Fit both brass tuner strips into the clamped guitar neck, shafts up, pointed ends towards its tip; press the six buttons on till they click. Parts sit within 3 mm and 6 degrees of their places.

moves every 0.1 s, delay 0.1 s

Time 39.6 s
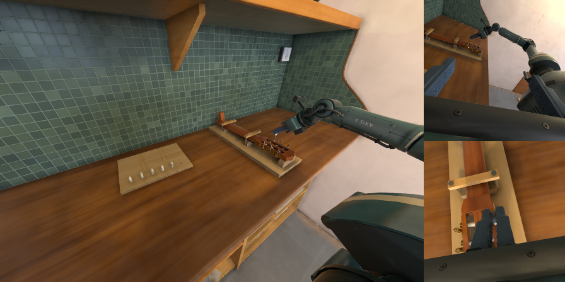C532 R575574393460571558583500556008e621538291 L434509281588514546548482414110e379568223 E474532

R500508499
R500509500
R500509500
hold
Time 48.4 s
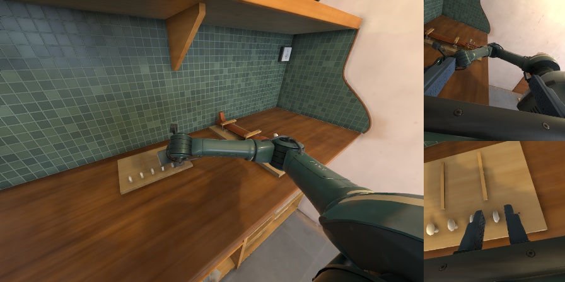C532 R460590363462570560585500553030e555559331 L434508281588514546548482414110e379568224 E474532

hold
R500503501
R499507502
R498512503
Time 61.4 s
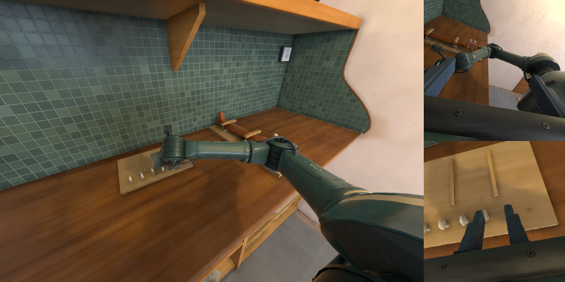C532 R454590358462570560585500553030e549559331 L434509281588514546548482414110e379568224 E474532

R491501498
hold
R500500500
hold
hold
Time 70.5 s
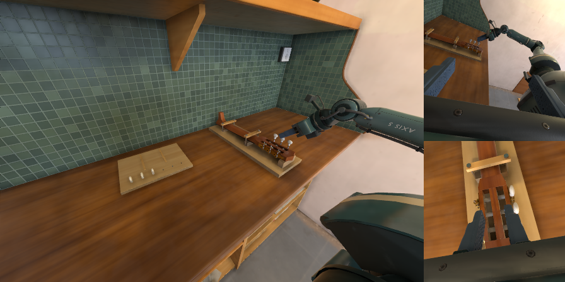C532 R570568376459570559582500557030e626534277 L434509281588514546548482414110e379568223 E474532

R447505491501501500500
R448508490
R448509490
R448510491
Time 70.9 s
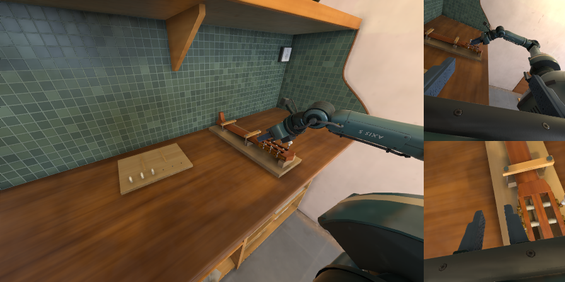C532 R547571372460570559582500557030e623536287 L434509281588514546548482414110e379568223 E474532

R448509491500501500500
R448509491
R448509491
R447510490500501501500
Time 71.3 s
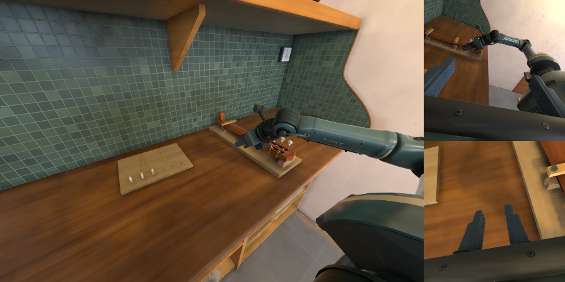C532 R525575368460570559583500556030e614543303 L434509281588514546548482414110e379568223 E474532

R448510490e466516537
R448509490500501500500e462515536
R448508490e457516534
R448510490e452514531
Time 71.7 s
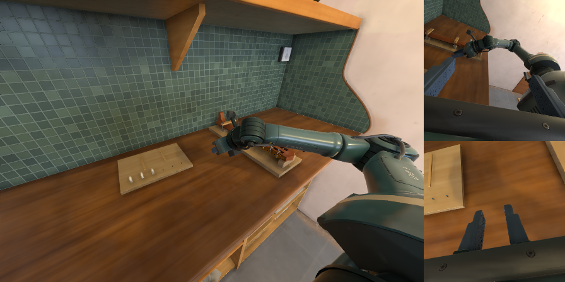C532 R502579363461570560584500555030e597550319 L434509281588514546548482414110e379568223 E474532

R448510490500501500500
R448509490
R448510489
R449510490
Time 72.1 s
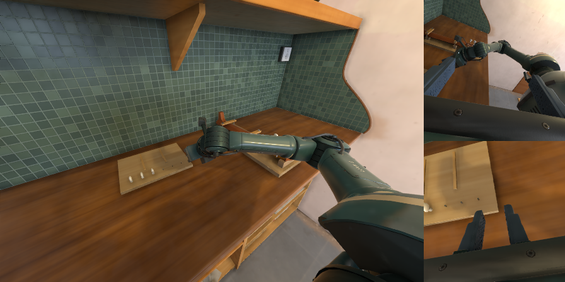C532 R479584359461570560584500554030e574556329 L434509281588514546548482414110e379568224 E474532

R449509490
R448509489501501500500
R449509490e448504502
R452508490
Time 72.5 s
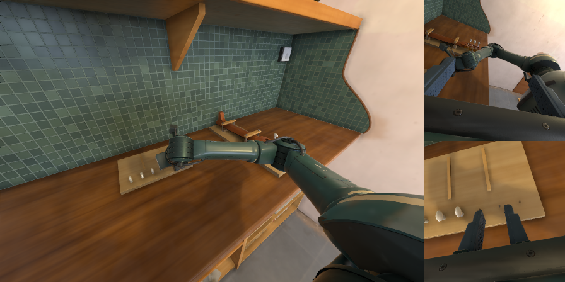C532 R457588355462570561585500553030e551559331 L434509281588514546548482414110e379568223 E474532

R460506492
R472505494
R484502497
R494501499
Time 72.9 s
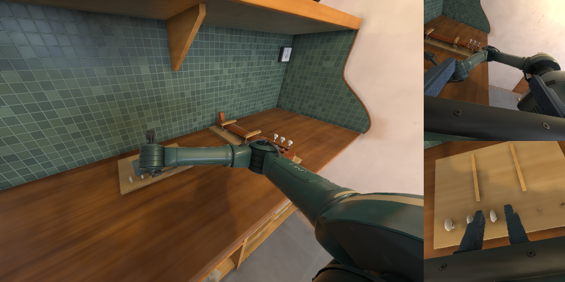C532 R444590352462570561585500553030e538560330 L434509281588514546548482414110e379568223 E474532

R499500500
hold
hold
R500503501
R499507502
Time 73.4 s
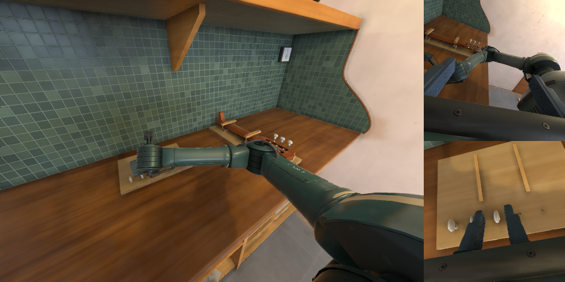C532 R443591352462569561585500553030e538561330 L434509281588514546548482414110e379568223 E474532

R498512503
R498516504500501500500
R498514504
R498509502
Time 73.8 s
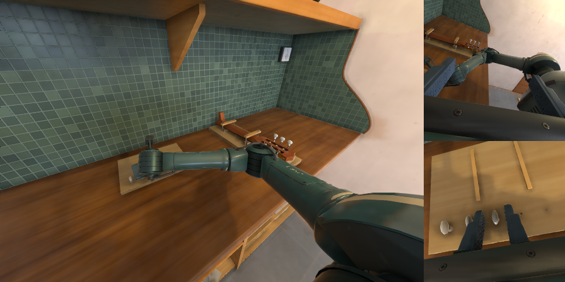C532 R443597354463569561585500552030e537563329 L434509281588514546548482414110e379568223 E474532

R499504501
hold
hold
R501500500500500500470
hold
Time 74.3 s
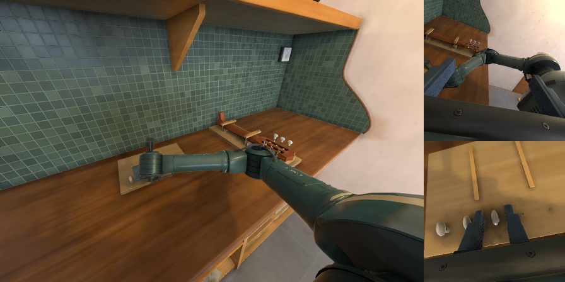C532 R442598354462569561585500552029e537564329 L434509281588514546548482414110e379568223 E474532

hold
hold
hold
hold
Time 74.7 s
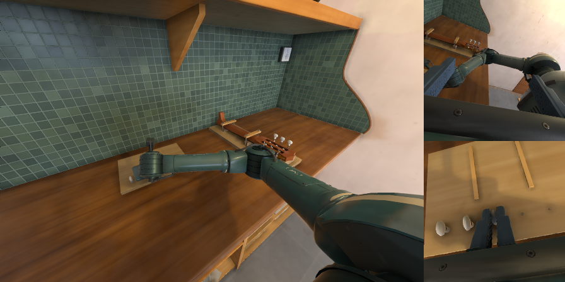C532 R442598354462569561585500552008e537564329 L434509281588514546548482414110e379568223 E474532

R500499500
R500493500
R503487501
R518485504
R534486507
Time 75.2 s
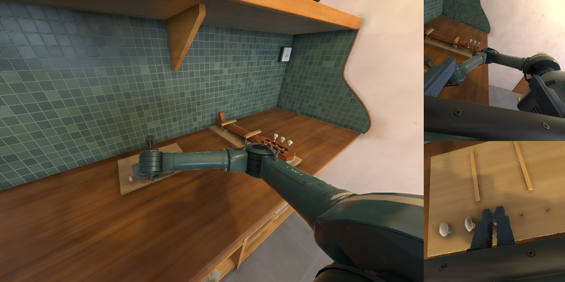C532 R444594354462569561585500552008e540562330 L434509281588514546548482414110e379568223 E474532

R545486510
R550486511
R551487512e552489500
R551488511499499500500e553487496
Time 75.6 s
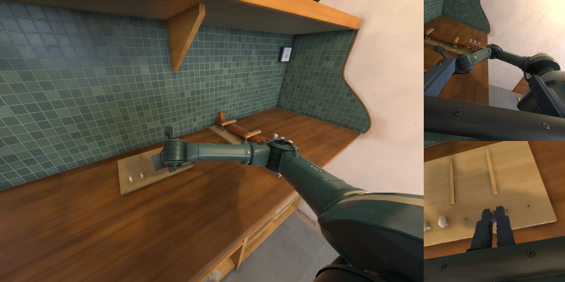C532 R464588359462569562585500552008e561558331 L434509281588514546548482414110e379568223 E474532

R552488511e554488491
R551488511500499500500e552488487
R551488512
R551488512500499500500
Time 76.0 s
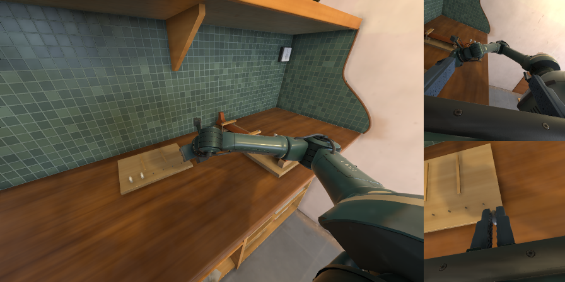C532 R486582363461569561584500554008e584553326 L434509281588514546548482414110e378568224 E474532

R552488511
R552489511500499500500
R552489511
R552488511500499500500
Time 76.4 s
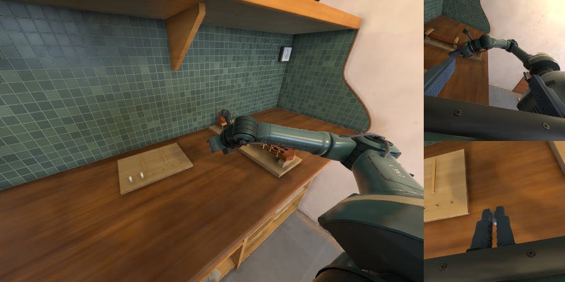C532 R509577368460569560583500555008e604547313 L434508281588514546548482414110e378568224 E474532

R552489511
R552491511499499499500
R553492512
R552494511500499500500
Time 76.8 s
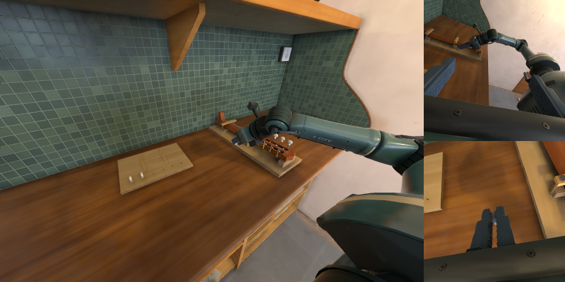C532 R531572373460569560583500556008e617540298 L434509281588514546548482414110e378568224 E474532

R549497510
R543499509
R531501507
R519502504
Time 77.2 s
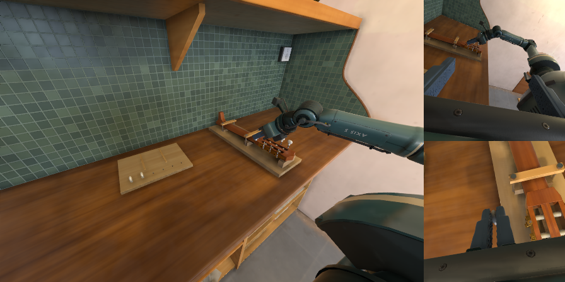C532 R551571377459569560582500557008e623536287 L434509281588514546548482414110e378568224 E474532

R509502502
hold
hold
hold
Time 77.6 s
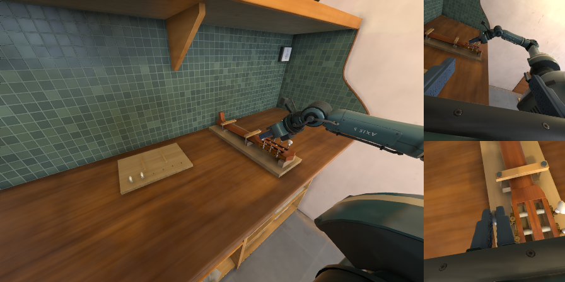C532 R555571378459569560582500557008e623535286 L434509281588514546548482414110e378568224 E474532

R504501504
R510503509
R512505511499499501500
R511505510
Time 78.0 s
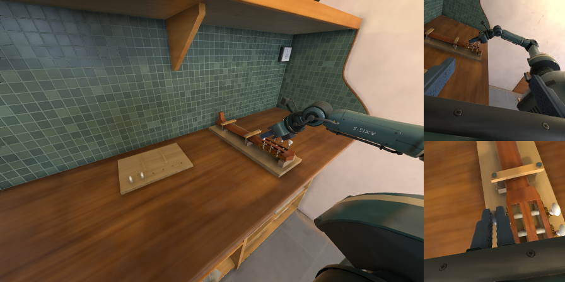C532 R558572381458569559582501557008e623536287 L434509281588514546548482414110e378568224 E474532

R506506506
R501507501
R500508499
R500508500
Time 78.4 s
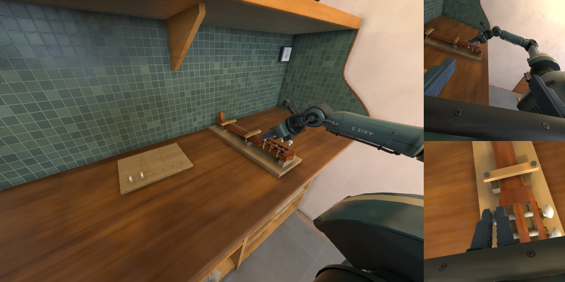C532 R560575382458569559582501557008e623536287 L434509281588514546548482414110e379568224 E474532

R500509500
R500508500
R500505500
hold
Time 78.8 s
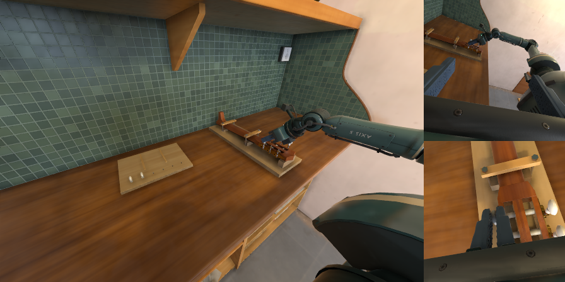C532 R560578382458569559582501557008e623536287 L434509281588514546548482414110e378568224 E474532

hold
R499506501
R499510502
R499514502
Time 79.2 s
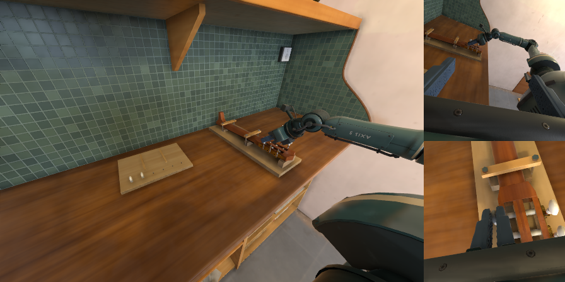C531 R559578383458568560582501557008e623536288 L434509281588514546548482414110e379568224 E474532

R499518503
R499518504
R499517503
R500512502
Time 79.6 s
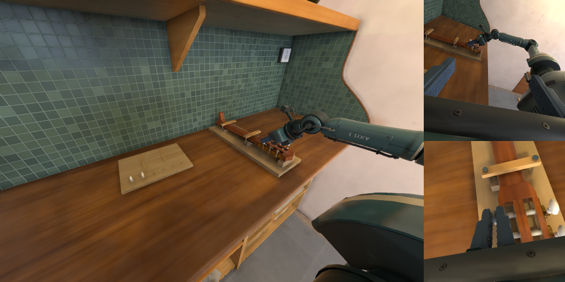C531 R559579383458568561582500557008e623536288 L434509281588514546548482414110e379568224 E474532

R500506501
R501501501
R501497500
R500496500
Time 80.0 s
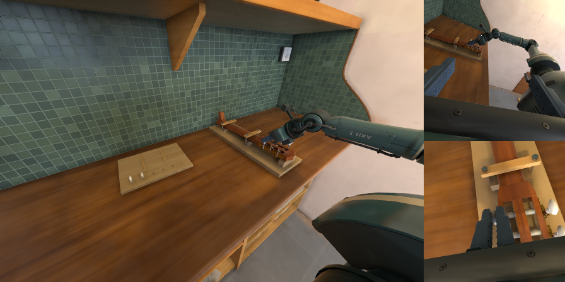C532 R560578382458569559582501557008e623536287 L434508281588514546548482414110e378568223 E474532

hold
hold
hold
R500497500500500499510
R500497500500500499509
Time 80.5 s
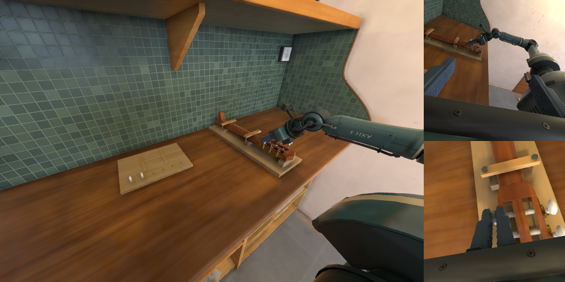C532 R560578382458569559582501557011e622536287 L434508281588514546548482414110e378568223 E474532

R500499499500500500500
hold
R501499500500500500513
R500492500
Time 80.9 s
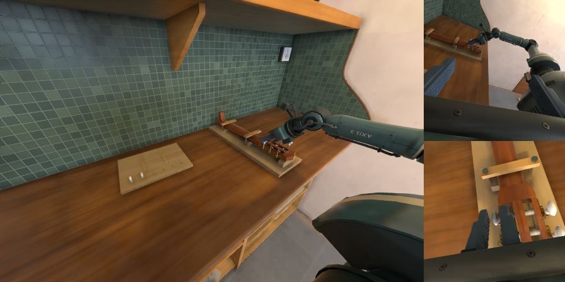C532 R560577382458569559582501557020e623536287 L434508281588514546548482414110e378568223 E474532

R496484499
R488478496
R475479493
R461488490
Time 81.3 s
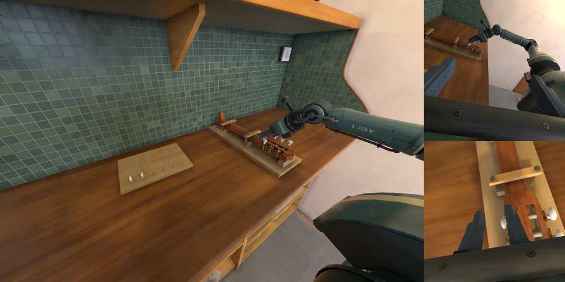C532 R554569381458569559582501557030e622536289 L434508281588514546548482414110e378568224 E474532

R452498487
R449504486500501500500
R449507486e483511529
R449509486500501500500e481509530
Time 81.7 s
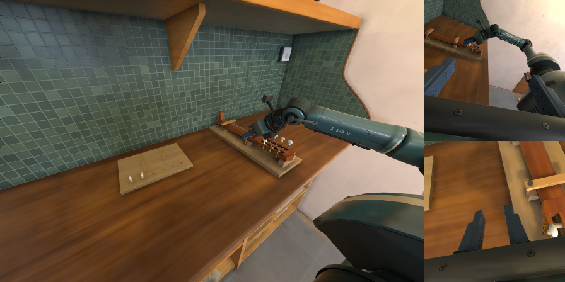C532 R533570375459569559582500557030e616541300 L434509281588514546548482414110e379568223 E474532

R450510486
R450510486
R450511486500501500500
R450511486
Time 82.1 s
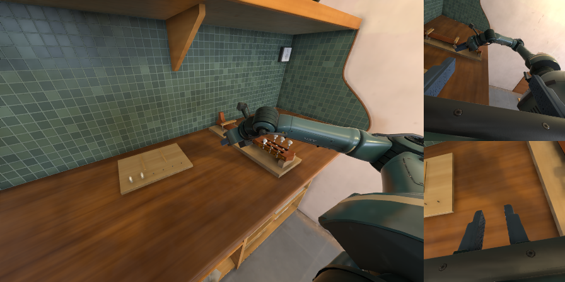C532 R511574369460569560583500556030e604547313 L434509281588514546548482414110e379568223 E474532

R450511485
R450510485500501500500e458512527
R450510486e454509525
R450510486
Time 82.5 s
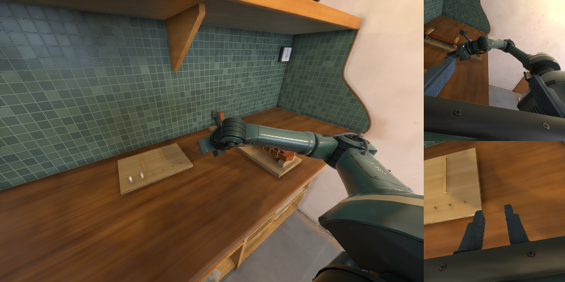C532 R489579363461569560584500555030e585552325 L434509281588514546548482414110e378568224 E474532

R450510485
R451511485501501500500
R451511486
R451511486
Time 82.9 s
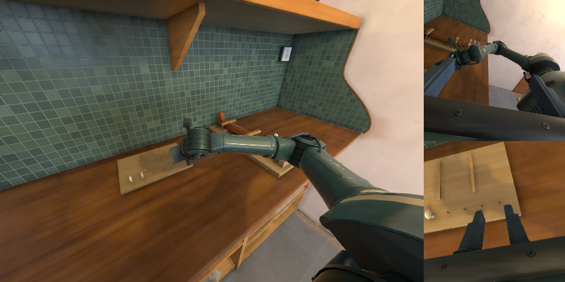C532 R468583356461569561584500554030e562557331 L434508281588514546548482414110e378568224 E474532

R450510485
R450510485500501500500e449504498
R452509486e452501495
R457508487
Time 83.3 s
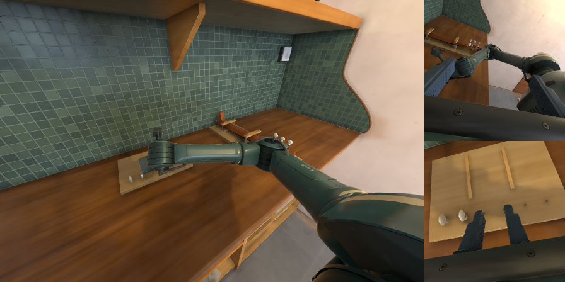C532 R446588350462569561585500553030e540559330 L434509281588514546548482414110e379568223 E474532

R466507489
R478504493
R488502497
R495500499
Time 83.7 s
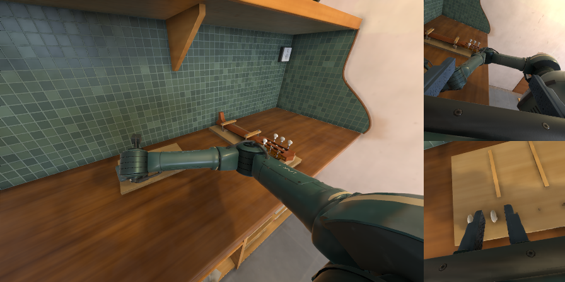C532 R435590347462569561585500553030e529560328 L434509281588514546548482414110e379568223 E474532

hold
hold
R500503501
R500507502
R499513503
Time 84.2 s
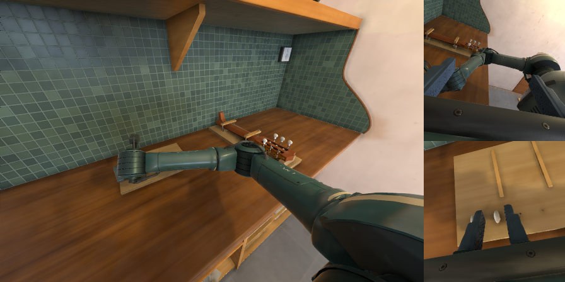C532 R435591347462569561585500553030e529561327 L434509281588514546548482414110e379568223 E474532

R498515504500501500500
R498513504
R499509503
R499505501
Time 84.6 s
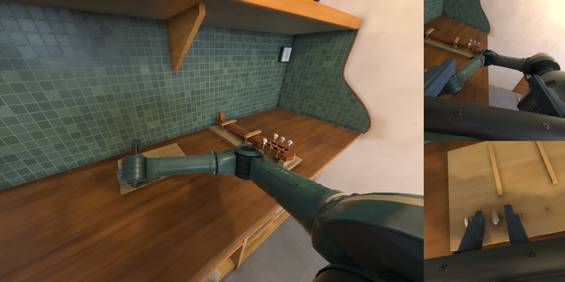C532 R434597349462569562585500552030e528563327 L434509281588514546548482414110e379568223 E474532

hold
hold
hold
R500499500500500500470
hold
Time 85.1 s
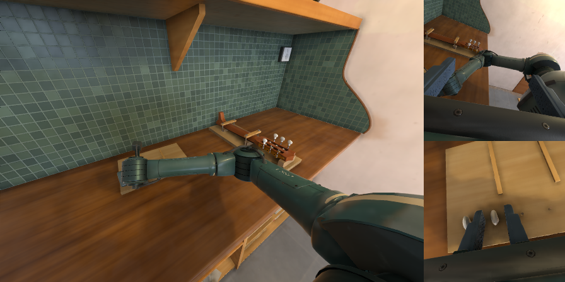C532 R434598349462569562585500552030e528563326 L434509281588514546548482414110e379568223 E474532

hold
hold
hold
hold
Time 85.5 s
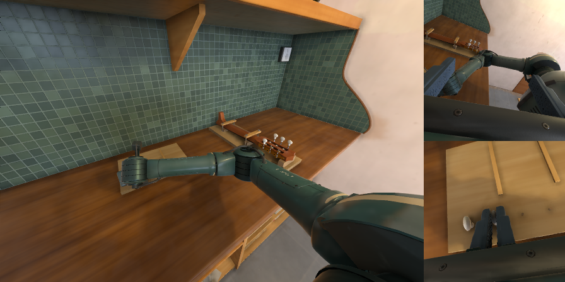C532 R434597349462569562585500552008e528563326 L434509281588514546548482414110e379568223 E474532

R501497500
R501491500
R510486502
R527485505
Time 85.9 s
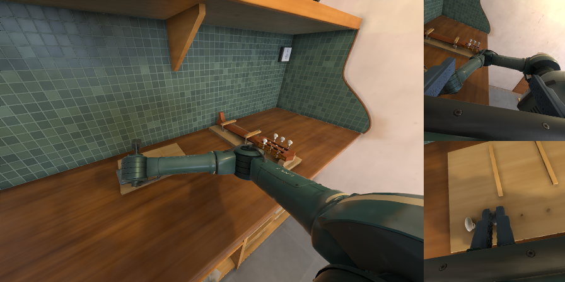C532 R436594349462569562585500552008e530562327 L434509281588514546548482414110e379568223 E474532

R541486508
R549487509
R551488509
R552489509
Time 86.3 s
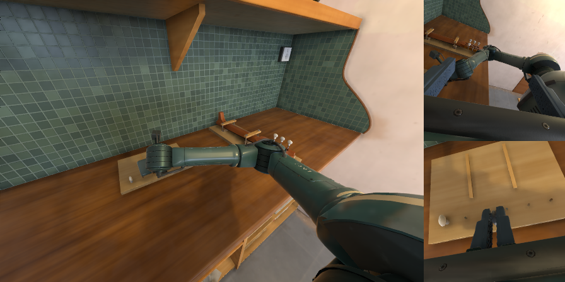C532 R455588353462569562585500552008e549560331 L434509281588514546548482414110e379568223 E474532

R553490509500499500500e555490499
R553490510
R553489510499499500500
R552490509
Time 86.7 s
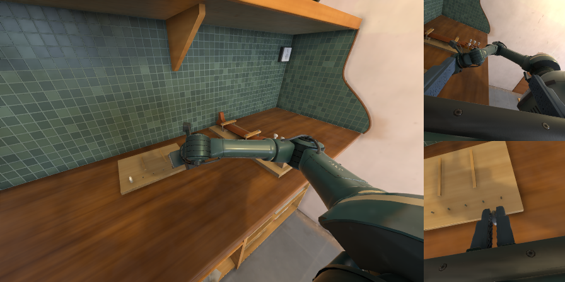C532 R479583357461569561584500554008e574556329 L434509281588514546548482414110e379568223 E474532

R552490509500499500500
R553490510
R553489510500499500500
R553489509
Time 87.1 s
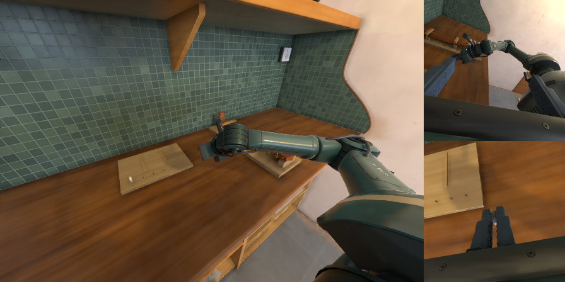C532 R501578360460569561584500555008e597550318 L434509281588514546548482414110e379568223 E474532

R553490509500499500500
R553490510
R553490510499499499500
R553491509
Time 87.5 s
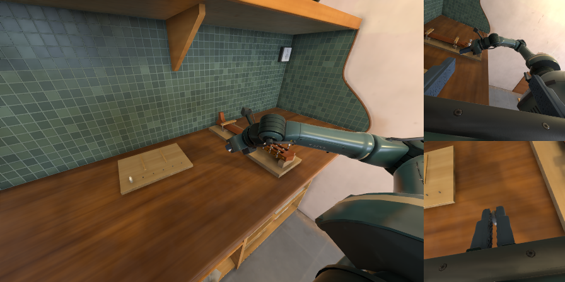C532 R525574364459569560583500556008e615542301 L434509281588514546548482414110e379568223 E474532

R553493509500499500500
R554495509
R551496509e515490466
R548499508
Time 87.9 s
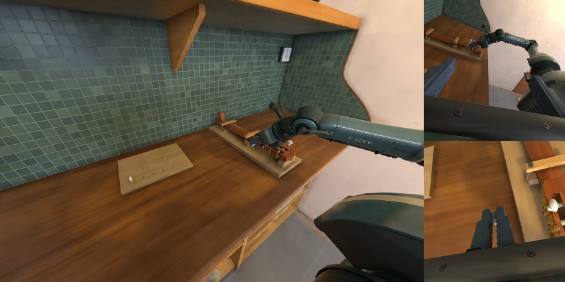C532 R547571368459569560582500557008e624535284 L434509281588514546548482414110e379568223 E474532

R538501507
R526502504
R513502502
R505501501
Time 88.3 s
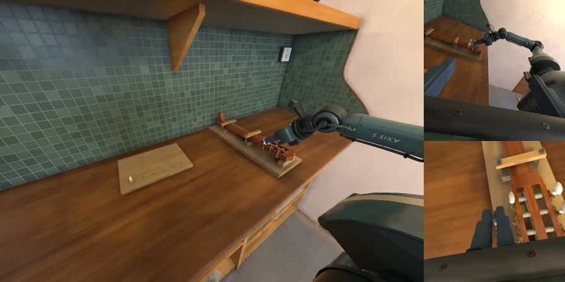C532 R559571370459569560582500557008e626533277 L434509281588514546548482414110e379568223 E474532

hold
R500500500
hold
R502501502
R507502507
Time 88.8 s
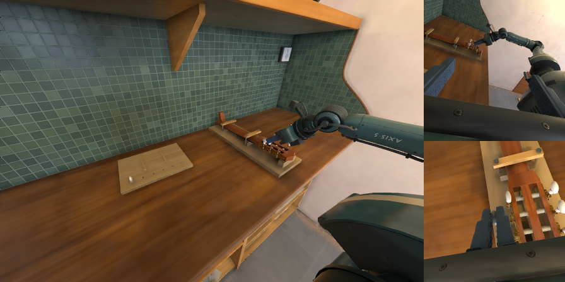C532 R560572371459569560582500557008e626533277 L434509281588514546548482414110e379568223 E474532

R510504511
R511505512
R509505509
R504506503
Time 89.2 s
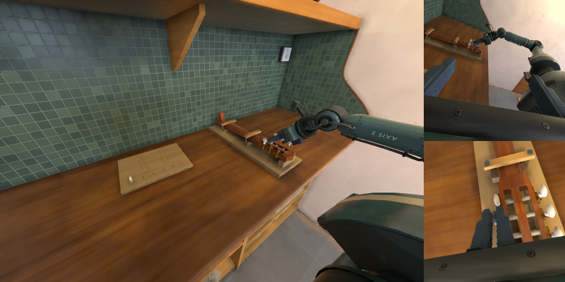C532 R564573375459569560582500557008e626534279 L434509281588514546548482414110e379568223 E474532

R500507500
R500508500
R500509500500499499500
R500509500
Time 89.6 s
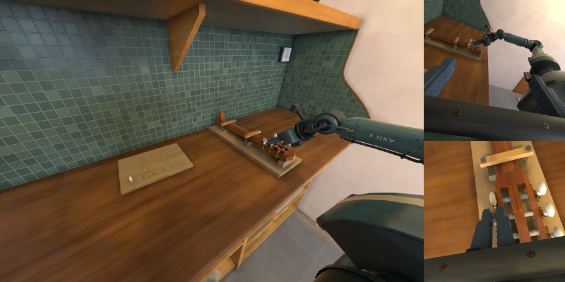C532 R564577375459569560582500557008e626534279 L434509281588514546548482414110e379568223 E474532

R500507500
hold
hold
hold
R500506501
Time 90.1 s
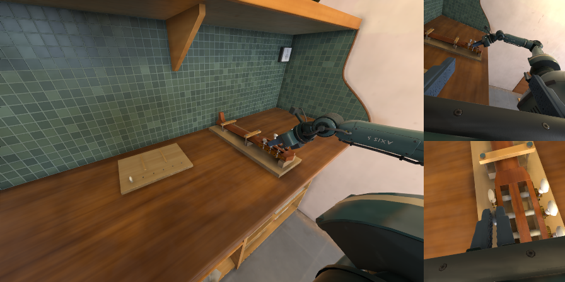C532 R564578375459569560582499557008e626534279 L434509281588514546548482414110e379568223 E474532

R500510501
R499514502
R499518503
R499519504
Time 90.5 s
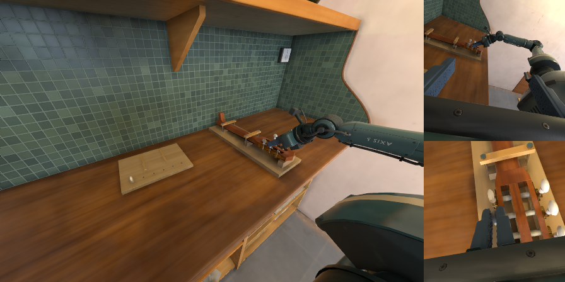C531 R564579376458567561582499557008e626534280 L434509281588514546548482414110e379569224 E474532

R500517504
R500512503
R501506502
R501501501
